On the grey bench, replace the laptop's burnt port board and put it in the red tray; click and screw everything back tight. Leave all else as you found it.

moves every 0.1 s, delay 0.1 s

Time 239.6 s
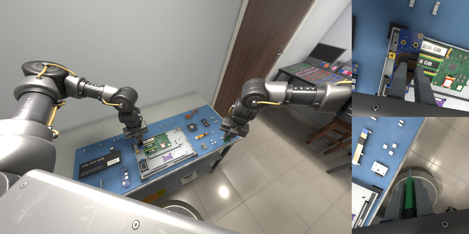C548 R568634331500600500592500462016e615542300 L448647337497600503586501550013e399551335 E514548

L443499506501486502500
L443499505501486502500
L443498505502486501500
L443498505502486501500
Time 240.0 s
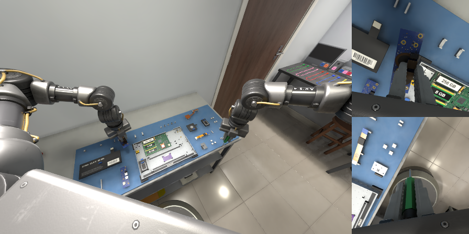C548 R568635331500600500592500462016e615542300 L424647339494600504574502567013e379551323 E514548

L443498505502486502500
L444498504502486502500
L444499503502485502500
L444499501501485502500
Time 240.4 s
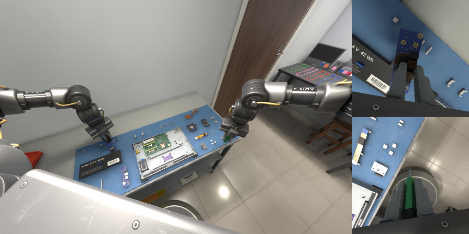C548 R568635331500600500592500462016e615542300 L400646341492600505559501581013e364552307 E514548

L443499499501486502500
L443499497502486502500
L444500494502486502500
L444501491502487502500
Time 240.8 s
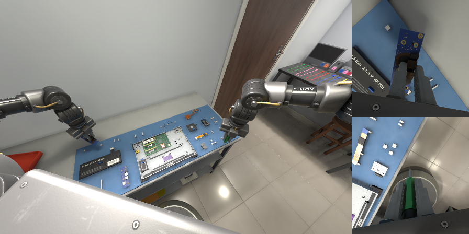C548 R568635331500600500592500462016e615542300 L376646340488599505540501591013e355553292 E514548

L444501489501490503500
L445501487501491503500
L445501485500492503500
L446502482500492503500e493505475
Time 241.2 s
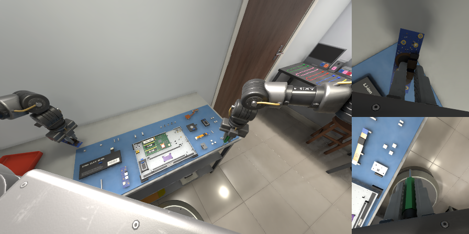C548 R568635331500600500592500462016e615542300 L353647335485599504526500596013e350555280 E514548

L447502480500492503500e494506475
L448502478501492503500e495507477
L448502477501492503500e496504481
L448503476500492503500e498504482
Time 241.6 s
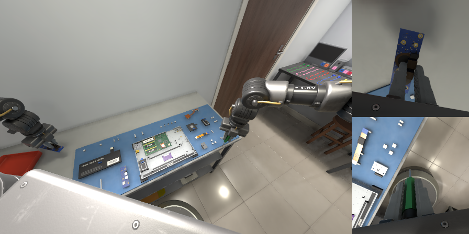C548 R568634331500600500592500462016e615542300 L331647327481598502515501599013e348556271 E514548

L448503476500492503500
L448503476500493503500
L448503476500493504500
L449502476501492504500
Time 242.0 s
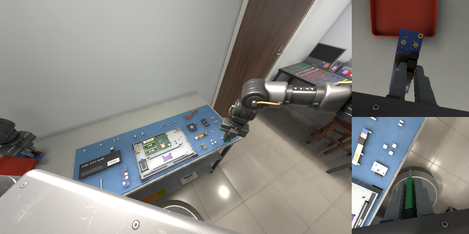C548 R568634331500600500592500462016e615542300 L309649316478597500504501600013e347558265 E514548

L450503477501492503500
L453502479500493503500
L460501483500494503500
L472501488500496502500
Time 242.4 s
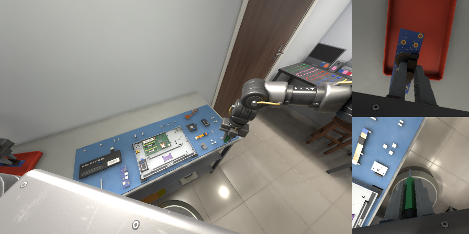C548 R568634331500600500592500462016e615542300 L289650307474597498493500600013e347557269 E514548

L483501493500498501500
L493500497500499501500
L498499499
hold
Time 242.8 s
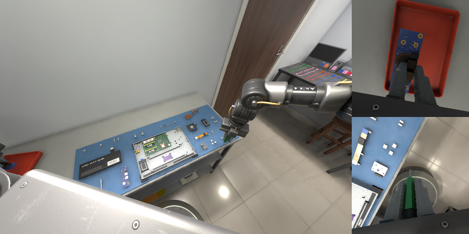C548 R568634331500600500592500462016e615542300 L282650304473596497490500599013e349558274 E514548

hold
hold
L500505501500498500508
L501511502500497500500
L501518503500496500500
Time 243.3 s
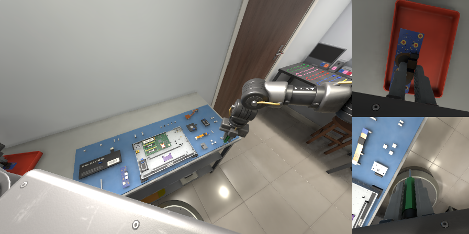C548 R568634331500600500592500462016e615542300 L282651304472596497489500599013e349558275 E514548

L501522503500495500500
L501524501e506514515
L501523500e505516509
L500520499e505516504
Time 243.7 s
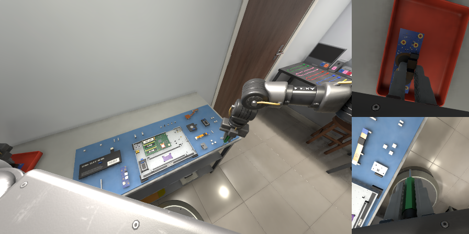C548 R568634331500600500592500462016e615542300 L282660305473596495483500599013e351561282 E514548

L500516499
L500511499
L500508500
L500506500
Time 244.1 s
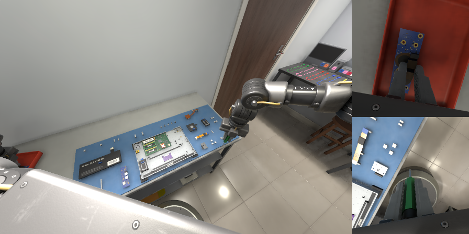C548 R568634331500600500592500462016e615542300 L283667305473596495483500599013e353567284 E514548

L501506499
L500506499
L500507500500500500508
L500505500
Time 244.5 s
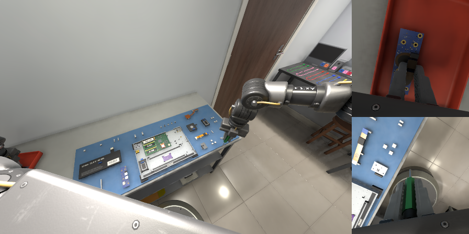C548 R568634331500600500592500462016e615542300 L282669305473596495483500599014e353569285 E514548

L501503500500500500510
L501501500500500500508
hold
hold
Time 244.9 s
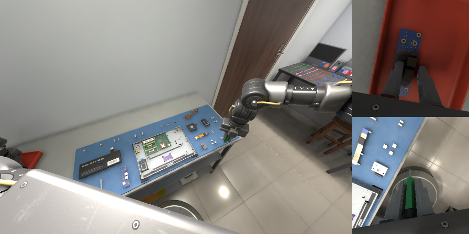C548 R568634331500600500592500462016e615542300 L283671305473596495483500599024e354570285 E514548

hold
L500500500
hold
hold
hold
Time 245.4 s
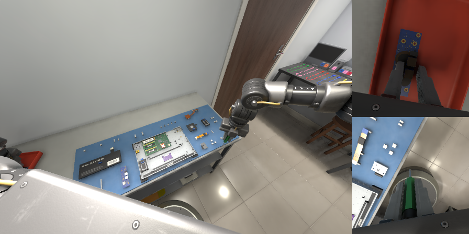C548 R568634331500600500592500462016e615542300 L282671305473596495483500599022e354571285 E514548

hold
L500494500
L500486500
L499473499
L502464500
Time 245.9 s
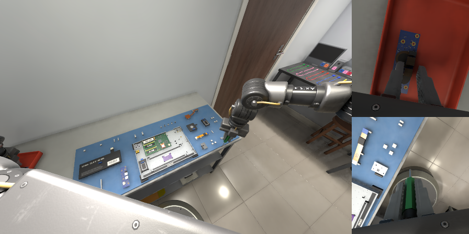C548 R568634331500600500592500462016e615542300 L282667305473596495483500599022e353568284 E514548

L515462501499504499500
L531467503499509498497
Re500500499 L545479504498514497500e488476458
L553491506498516497500e494482467
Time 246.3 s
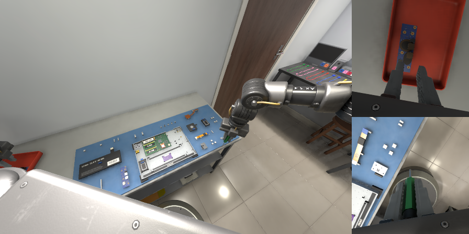C548 R568634331500600500592500462016e615542300 L293652306474597497494501600019e347554268 E514548

L557498507498517497500e496487475
L559500509498517496500e498491481
L559500507498518496500e498496487
L559500507498518496500
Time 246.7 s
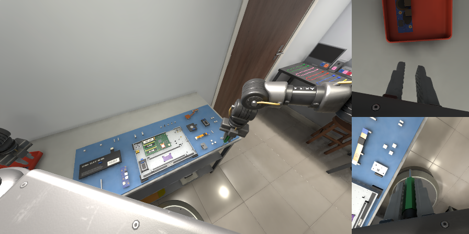C548 R568634331500600500592500462016e615542300 L317651309478598500519504598019e346550259 E514548

L559500507498517496500
L559501506498517496500
L559501507498517496500
L559501507498517497500
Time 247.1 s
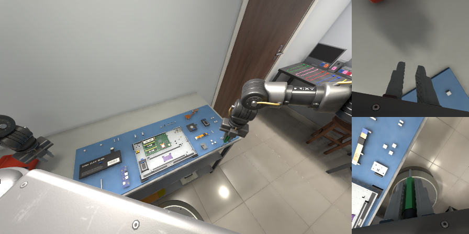C548 R568635331500600500592500462016e615542300 L338651312482598503541505591019e346550259 E514548

L558501506497517497500
L558500506498517496500
L558500506498517496500
L558500506498517496500
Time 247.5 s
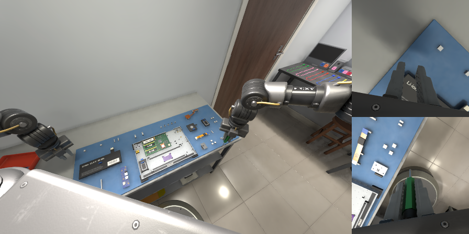C548 R568635331500600500592500462016e615542300 L362651315487599504562505578019e346551265 E514548

L558500506497518496500
L557499507497517497500
L557499507498517497500
L558499506498517496500
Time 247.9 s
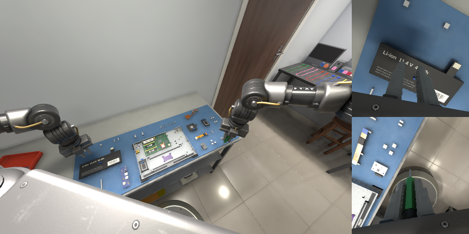C548 R568635331500600500592500462016e615542300 L390651318493600503582504557019e351557283 E514548

L557500505498517496500
L557500506498517497500e525511548
L552500506498516497500e527508545
L545499505498514498500e527502541
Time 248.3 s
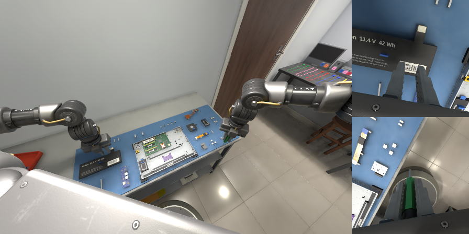C548 R568634331500600500592500462016e615542300 L410650320497600502592502538019e358560296 E514548

L532499502498509498500e521498529
L519499501499505499500e513497518
L509500500500503499500
hold
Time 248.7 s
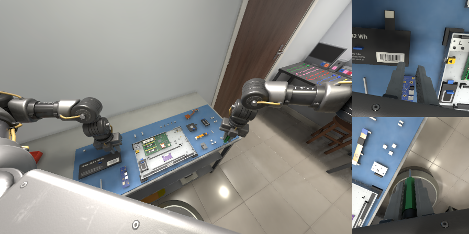C548 R568634331500600500592500462016e614542300 L422650321499600500596501527019e366560310 E514548

L500500500
hold
hold
B500500498
B500500491
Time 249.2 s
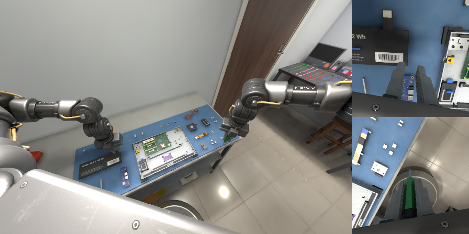C548 R568634331500600500592500462016e615542300 L422650321500600500597500526019e367561310 E514548

B500500480
B500500469
R502500499 B500500458
L502499501 B500500450
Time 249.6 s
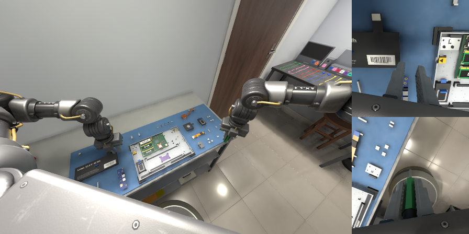C548 R568634331500600500592500462016e617542298 L422650321500600500597500526019e369561312 E514548

R502500499 B500500442
B500500436
B500500429
L501500499 B500500425
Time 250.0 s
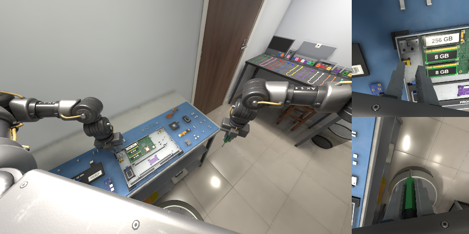C548 R568634331500600500592500462016e615542300 L422650322500600500597500526019e367561310 E514548

B500500423
B500500421
B500500420
B500500421
